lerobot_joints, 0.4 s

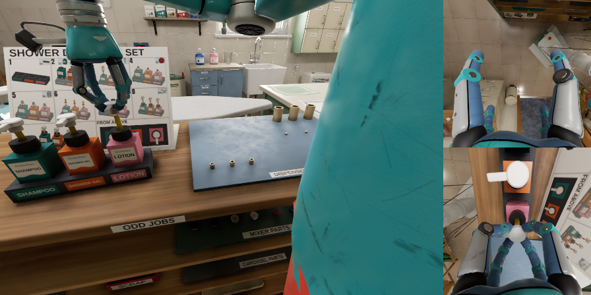R joints 65 52 -52 94 81 -100 137, 492 -254 172, 0 0 -100, 7 -100 0, 23, tips 0 -20 123, 20 0 122, 0 17 122, -17 0 123. L joints 81 67 -51 103 -78 108 -34, 436 285 323, 0 0 -100, 0 -100 0, 126, tips 0 73 123, 73 0 123, 0 -73 123, -73 0 123. Torso joints 540. Base. Head -58 31. Camera 124 -76 277, 45 -73 -52, -85 -53 0
{"right_j1.pos": 65.1, "right_j2.pos": 51.7, "right_j3.pos": -51.7, "right_j4.pos": 94.0, "right_j5.pos": 80.9, "right_j6.pos": -100.1, "right_j7.pos": 137.5, "right_grip.pos": 19, "right_thumb_x.pos": 0.0, "right_thumb_y.pos": -19.8, "right_thumb_z.pos": 122.6, "right_index_x.pos": 19.6, "right_index_y.pos": 0.0, "right_index_z.pos": 122.1, "right_middle_x.pos": 0.0, "right_middle_y.pos": 17.0, "right_middle_z.pos": 122.5, "right_ring_x.pos": -17.2, "right_ring_y.pos": 0.0, "right_ring_z.pos": 122.6, "left_j1.pos": 80.6, "left_j2.pos": 66.7, "left_j3.pos": -50.9, "left_j4.pos": 103.0, "left_j5.pos": -78.1, "left_j6.pos": 108.3, "left_j7.pos": -33.5, "left_grip.pos": 100, "left_thumb_x.pos": 0.0, "left_thumb_y.pos": 72.7, "left_thumb_z.pos": 123.1, "left_index_x.pos": 72.8, "left_index_y.pos": 0.0, "left_index_z.pos": 123.1, "left_middle_x.pos": 0.0, "left_middle_y.pos": -72.8, "left_middle_z.pos": 123.1, "left_ring_x.pos": -72.8, "left_ring_y.pos": 0.0, "left_ring_z.pos": 123.1, "t1.pos": 539.6, "forward.pos": 0.0, "left.pos": 0.0, "turn_left.pos": 0.0, "pan.pos": -58.0, "tilt.pos": 31.0}

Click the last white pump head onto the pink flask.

{"right_j1.pos": 64.1, "right_j2.pos": 51.4, "right_j3.pos": -52.1, "right_j4.pos": 94.0, "right_j5.pos": 80.0, "right_j6.pos": -99.2, "right_j7.pos": 137.0, "right_grip.pos": 7, "right_thumb_x.pos": 0.0, "right_thumb_y.pos": 2.2, "right_thumb_z.pos": 109.6, "right_index_x.pos": -9.4, "right_index_y.pos": -3.0, "right_index_z.pos": 104.0, "right_middle_x.pos": 1.0, "right_middle_y.pos": -11.0, "right_middle_z.pos": 103.5, "right_ring_x.pos": 11.0, "right_ring_y.pos": -3.0, "right_ring_z.pos": 103.8, "left_j1.pos": 80.6, "left_j2.pos": 66.7, "left_j3.pos": -50.9, "left_j4.pos": 103.0, "left_j5.pos": -78.1, "left_j6.pos": 108.3, "left_j7.pos": -33.5, "left_grip.pos": 100, "left_thumb_x.pos": 0.0, "left_thumb_y.pos": 72.7, "left_thumb_z.pos": 123.1, "left_index_x.pos": 72.8, "left_index_y.pos": 0.0, "left_index_z.pos": 123.1, "left_middle_x.pos": 0.0, "left_middle_y.pos": -72.8, "left_middle_z.pos": 123.1, "left_ring_x.pos": -72.8, "left_ring_y.pos": 0.0, "left_ring_z.pos": 123.1, "t1.pos": 539.6, "forward.pos": 0.0, "left.pos": -0.1, "turn_left.pos": 0.0, "pan.pos": -58.0, "tilt.pos": 31.0}
